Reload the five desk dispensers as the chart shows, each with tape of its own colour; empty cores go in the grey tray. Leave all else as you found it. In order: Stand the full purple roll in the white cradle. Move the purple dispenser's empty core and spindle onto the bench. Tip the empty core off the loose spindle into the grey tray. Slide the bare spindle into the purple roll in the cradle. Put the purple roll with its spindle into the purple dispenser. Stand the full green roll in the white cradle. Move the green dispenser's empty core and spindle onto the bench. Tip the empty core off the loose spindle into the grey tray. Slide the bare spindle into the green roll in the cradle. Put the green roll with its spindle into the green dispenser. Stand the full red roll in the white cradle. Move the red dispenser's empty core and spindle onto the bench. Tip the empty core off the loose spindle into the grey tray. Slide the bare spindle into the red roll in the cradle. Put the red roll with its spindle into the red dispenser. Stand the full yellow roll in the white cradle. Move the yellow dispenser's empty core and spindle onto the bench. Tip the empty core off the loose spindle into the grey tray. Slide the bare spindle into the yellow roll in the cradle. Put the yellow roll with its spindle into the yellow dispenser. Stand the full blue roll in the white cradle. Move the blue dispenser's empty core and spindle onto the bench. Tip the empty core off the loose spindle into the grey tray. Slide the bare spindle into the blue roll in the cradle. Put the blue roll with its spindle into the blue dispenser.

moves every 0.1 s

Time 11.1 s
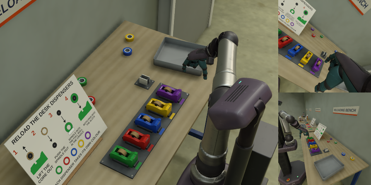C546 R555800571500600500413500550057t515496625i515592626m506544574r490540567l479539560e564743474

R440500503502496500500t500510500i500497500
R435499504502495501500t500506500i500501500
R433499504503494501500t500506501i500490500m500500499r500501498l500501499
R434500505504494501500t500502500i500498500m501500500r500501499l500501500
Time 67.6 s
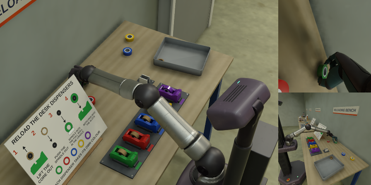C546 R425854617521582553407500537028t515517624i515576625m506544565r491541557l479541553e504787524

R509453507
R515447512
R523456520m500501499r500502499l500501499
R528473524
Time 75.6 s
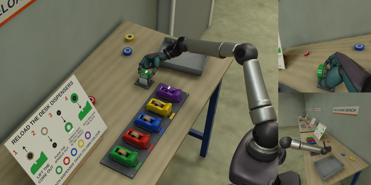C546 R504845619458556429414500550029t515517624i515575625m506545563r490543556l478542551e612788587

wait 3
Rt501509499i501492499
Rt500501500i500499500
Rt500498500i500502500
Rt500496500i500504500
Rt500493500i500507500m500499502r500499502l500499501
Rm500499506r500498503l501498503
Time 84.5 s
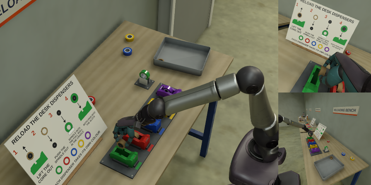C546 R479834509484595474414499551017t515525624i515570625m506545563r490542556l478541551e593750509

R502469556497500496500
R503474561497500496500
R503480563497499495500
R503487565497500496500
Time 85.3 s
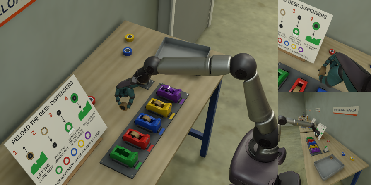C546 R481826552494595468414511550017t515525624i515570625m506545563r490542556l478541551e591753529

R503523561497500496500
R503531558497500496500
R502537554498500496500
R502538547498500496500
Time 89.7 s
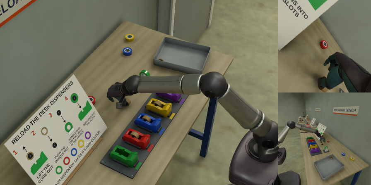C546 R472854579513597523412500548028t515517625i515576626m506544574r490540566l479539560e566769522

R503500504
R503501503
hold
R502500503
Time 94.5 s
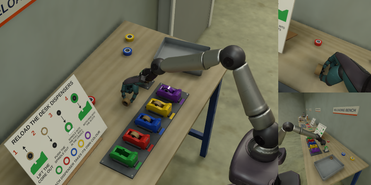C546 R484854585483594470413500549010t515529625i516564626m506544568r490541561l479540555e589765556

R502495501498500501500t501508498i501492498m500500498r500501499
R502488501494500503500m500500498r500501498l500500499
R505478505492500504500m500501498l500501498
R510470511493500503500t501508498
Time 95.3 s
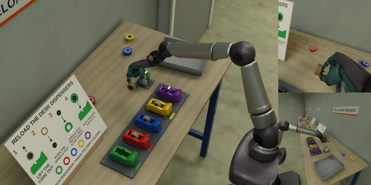C546 R490836592479590463413500550010t515530624i516564626m506545565r490542557l478541552e598761557

R528448531500501500500
R531452534
R535460539501501499500
R539470544
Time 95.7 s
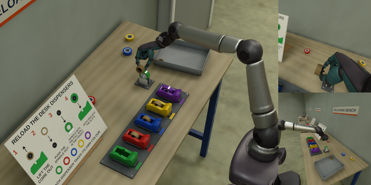C546 R500819604478590463414500551010t515530624i516564626m506545565r490542557l478541552e604758556

R542482547501501499500
R543491549
R544497549
R544499550
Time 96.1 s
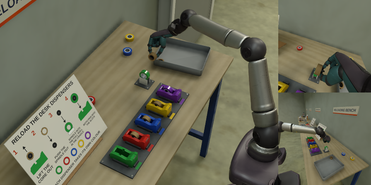C546 R517815623479591464414500552010t515530624i516564626m506545565r490542557l478541552e609760561

R544503550501501500500
R543508549
R542516547501501499500
R540525544
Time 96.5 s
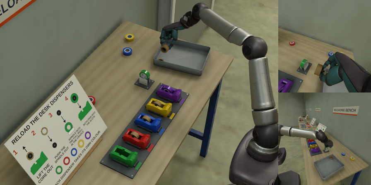C546 R532818640479591465415500553010t515530624i516564626m506545565r490542557l478541552e613766569

R537534541501501499500
R534541538
R531544535502501499500
R529546531505501498500
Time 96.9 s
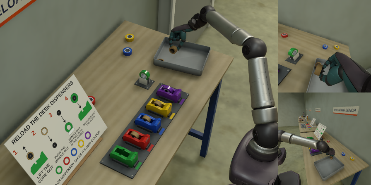C546 R542831652479592466415501553010t515530624i516564626m506545565r490542557l478541552e617775579

R522541523510501495500
R512532511515501492500
R504523501518500490500
R499518496520500489500
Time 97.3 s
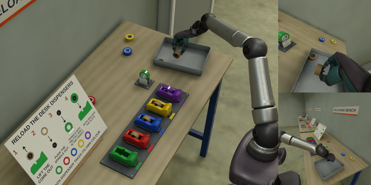C546 R548843659486597480416499554010t515530624i516564626m506545565r490542557l478541552e617775579

R498515495520500488500
R498512494521500488500
R498507494521500489500
R498503493520500489500
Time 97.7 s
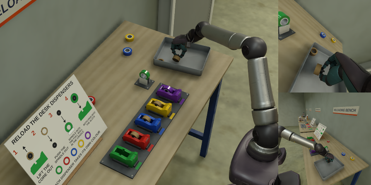C546 R548849658502600507416498554010t515530624i516564626m506545565r490542557l478541552e614768571

R498499495518500490500
R499496497515500492500
R501494500511500494500
R504492504507500496500
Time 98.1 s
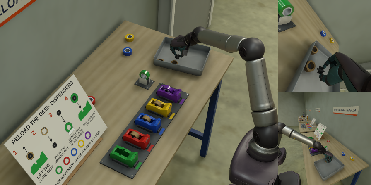C546 R548848658512596524415497553010t515530624i516564626m506545565r490542557l478541552e609763565

R505491507505500497500
R505491508503500498500
R505492507
hold
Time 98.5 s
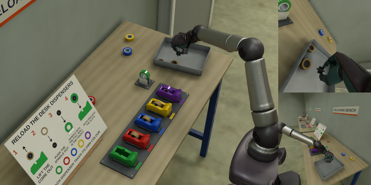C546 R550845661514595527415497553010t515530624i516564626m506545565r490542557l478541552e608763564

hold
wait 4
R500499498
hold
R500499498
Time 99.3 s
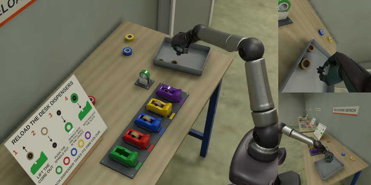C546 R550845661514595527415497553010t515530624i516564626m506545565r490542557l478541552e608763564

hold
hold
R498487497
R494474494499500501500
R482466485496500503500
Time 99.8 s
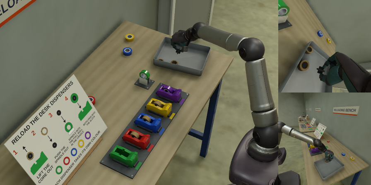C546 R548840660513596526415497553010t515530624i516564626m506545565r490542557l478541552e608762562

R471468475492500505500
R460474467489500506500
R456481464488500506500
R454491463488500507500
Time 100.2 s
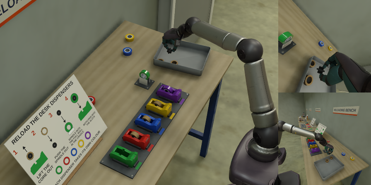C546 R534832649507599514416498554010t515530624i516564626m506545565r490542557l478541552e605760559

R454500463488500507500
R456511463488501507500
R458519465489501507500
R464523470490500506500
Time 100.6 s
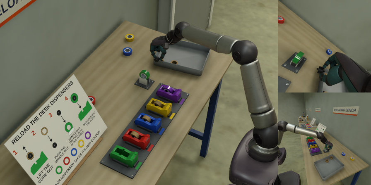C546 R520835638499600502416498554010t515530624i516564626m506545565r490542557l478541552e600761558

R471523474492500505500
R478520478494500503500
R484515480497500502500
R489509483
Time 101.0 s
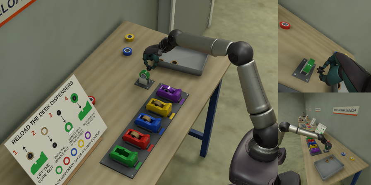C546 R510842628495600494416499554010t515530624i516564626m506545565r490542557l478541552e597764559

R492506486
R496503491
hold
hold
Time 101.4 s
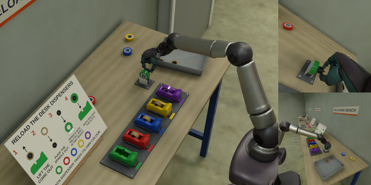C546 R508844626494600494416499554010t515530624i516564626m506545565r490542557l478541552e596763558

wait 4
R500499499
R499499497
R498499495
R498500494
R499499495
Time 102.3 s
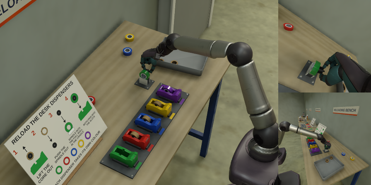C546 R508844624495600494416499554010t515530624i516564626m506545565r490542557l478541552e596763557

R499499496
R500498497
R500496498
R500496498499500501500
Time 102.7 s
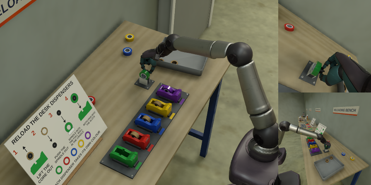C546 R507844623494600494416499554010t515530624i516564626m506545565r490542557l478541552e596762557

R500497498497500502500
R500500498494500503500
R500502498490500505500
R500503499487500507500
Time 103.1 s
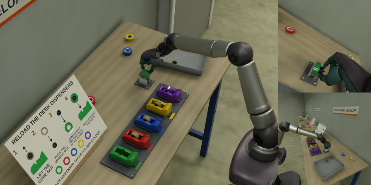C546 R507843622491599488416499554010t515530624i516564626m506545565r490542557l478541552e597763559

R501504499486500509500
R501504499487500508500
R500503498490500507500
R499502497493500504500
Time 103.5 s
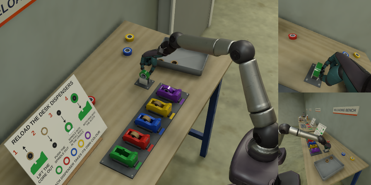C546 R506845622482595473416500555010t515530624i516564626m506545565r490542557l478541552e600767565

hold
hold
R501500499t502506499i500494499
Rt502505499i500495499m500499501r500500501l501499501
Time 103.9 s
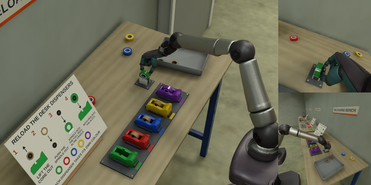C546 R506845621481593470416500555010t515530624i516565626m506545565r490542557l478541552e601767566

Rm500499502r500499502
Rl501499502
Rr500500502
hold
hold
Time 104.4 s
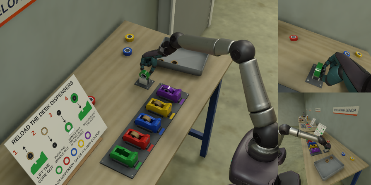C546 R506845621481594470416500555010t515530625i515565626m506544567r490542560l479540554e601767567

Rt500503499i500497499
Rt500501500i500499500r500500499
Rt500498500i500502500
Rt500496500i500504500
hold
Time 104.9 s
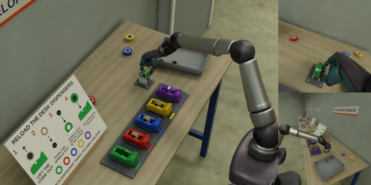C546 R506845621481594470416500555012t515528624i515567626m506544567r490542560l479540554e601767567

Rt501497500
Rt501498500
hold
R501499501t501498500
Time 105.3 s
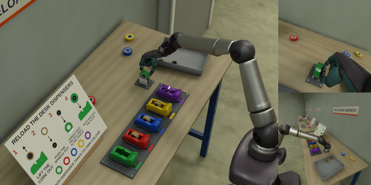C546 R506845621481594470416500555016t515526624i515569626m506544567r490542560l479540554e601767566

R502499503
R504500505498500501500t500505500i500493499m500500507r500499506l500499505
R506500507494499504500t499505500i500493500
R506500507492498505500
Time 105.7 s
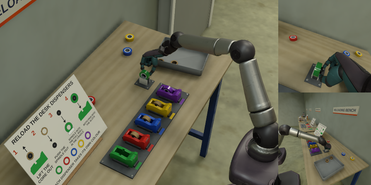C546 R507845623480593468416500554011t515528624i515565625m507544572r490541564l479539558e602769568

Rt500504500i501496500
R502499501497499502500t500504500
Rt500501500i500496499
R500499498t501505498i501493498m500500498r500500499l500500499
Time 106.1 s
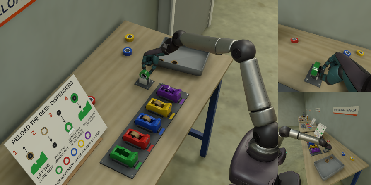C546 R507845624477590463415500553005t515532624i516561625m506544574r490541565l479539559e603771571

R499500497t500502500i500498500m500499500r500500501l501500500
R498500495t501505499i501496499m500500499r500500499l500500499
R497499494t500505499i500497499m500500497r500500497l501500497
R498499494t499499501i499503501m500500501r500500501l500500501
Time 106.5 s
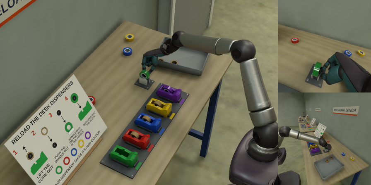C546 R507845622477590462415500553000t516537623i516555624m507544572r490541564l479539558e603771571

R498499495t499497501r500500502
R499499496m500500502r500500502l500500502
Rm500500501
hold
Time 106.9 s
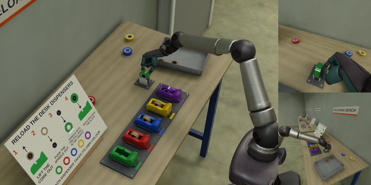C546 R506845621477590463415500553003t515534624i516560626m507544574r490541566l479539560e603770570

hold
hold
hold
R502499501t501488500i500510499
R503499502501500500500t501473500i500522500
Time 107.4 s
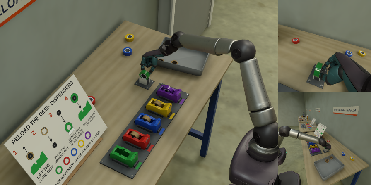C546 R506845621477590463415500553010t515529624i515564625m507543574r490541566l479539559e603770570

R502498502504500498500t501477500
R501497500508500496500t500487500
R499496498510499494500
R499496497512499493500t500501500
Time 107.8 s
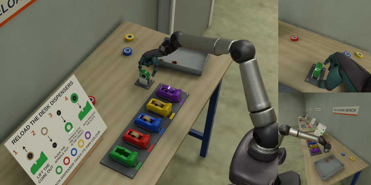C546 R506845622482594470415500553037t515510625i515582626m507543574r490541566l479539559e602768568

R499496498512499493500
R499496497513499493500
R499496497512499493500
R499497497513499492500
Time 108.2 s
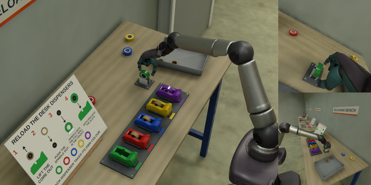C546 R506844622490598485414500551036t516511624i515582626m507543574r490541566l479539559e598765562

R500497498512499492500
R499497498512499493500
R500497498510499495500
R499498497507499496500
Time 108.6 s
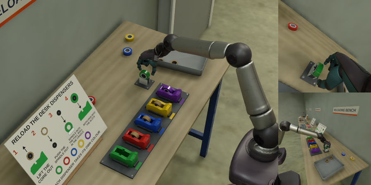C546 R506843622498600498414500550036t516511624i515582626m507543574r490541566l479539559e594763556

R498498493
R495499489
R494499487501500500500
R494499488
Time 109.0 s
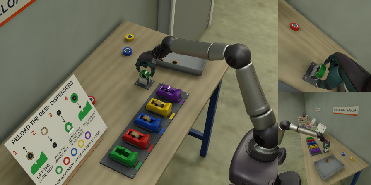C546 R504843619500600500413500550036t516511624i515582626m507543574r490541566l479539559e593762553

R496499492
hold
hold
Rt499505500i499496500
hold
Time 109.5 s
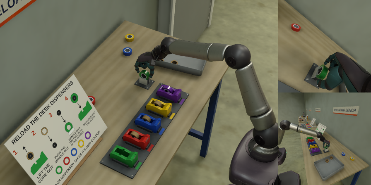C546 R503843617500600500413500550035t515512624i515581626m507543574r490541566l479539559e592761552

Ri500495500
Rt500504500i500494500
Rt500504500i500494500
Rt501500500i500498500
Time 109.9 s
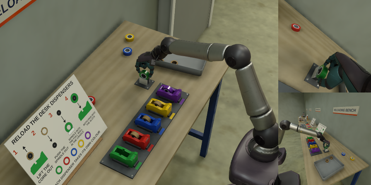C546 R503843617500600500413500550029t515516625i515576626m507543574r490541566l479539559e592761552

Rt501504500i501494499m500500499
R501500499t501509499i502490498m500500497r500500497l500500497
Rt500512498i501488497l501500497
Ri501489498m500500497r500500497
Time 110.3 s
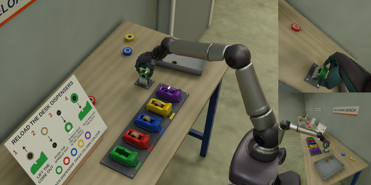C546 R503843617500600500413500550027t515517624i515575625m507543572r490541563l479539557e592761552

Rt500513498i501487498m500500497r500500497l501501497
Rt501512498m500500497
Rm500500497r500500497
Rm500500497r500501497l500500498
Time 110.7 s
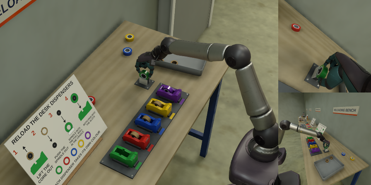C546 R503843617500600500413500550027t515517624i515575625m507544568r490541560l479540554e592761552

R501498500
R501493500m500500497r500501497l500500498
R501485499
R500474494
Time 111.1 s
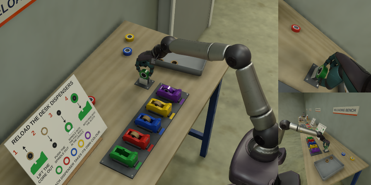C546 R503840617500600500413500550027t515517624i515574625m507544565r490542557l479540552e593761552

R498466487m500501498r499501499l500501499
R494466470
R491470454
R488477442
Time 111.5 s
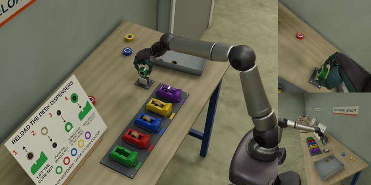C546 R501829606499600500413500550027t515517624i515574625m507545563r490542556l478541551e595756544

R488481437
R488486437
R488490436
R487495436
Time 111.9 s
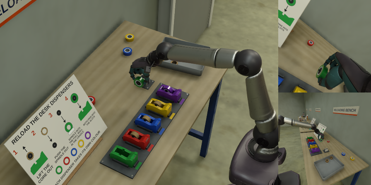C546 R496825584499600500413499550027t515517624i515574625m507545563r489542556l478541551e597751532

R487497435
R487499435
R487499435
R488499435
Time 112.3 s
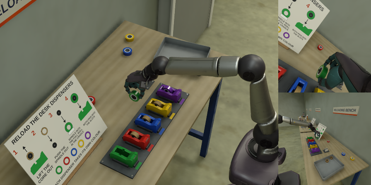C546 R491825564500600500413499550027t515517624i515574625m507545563r489542556l478541551e597749523

R488499435
R488499435
R487500435
R487501436
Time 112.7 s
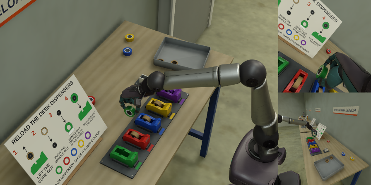C546 R486825538500600500413500550027t515517624i515574625m507545563r489542556l478541551e596749515

R487503436
R488506436
R488508437
R489511441
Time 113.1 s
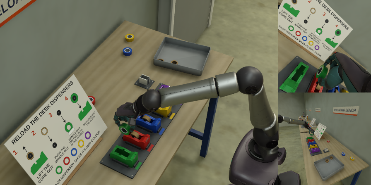C546 R481827516500600500413500550027t515517624i515574625m507545563r489542556l478541551e593750508

R490512448
R493515461
R496518476
R499518488
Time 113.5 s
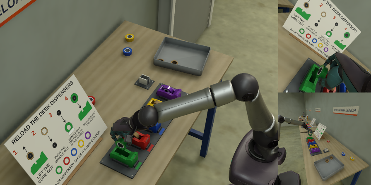C546 R478833503500600500413500550027t515517624i515574625m507545563r489542556l478541551e588753502

R501517496
R501510499
hold
hold
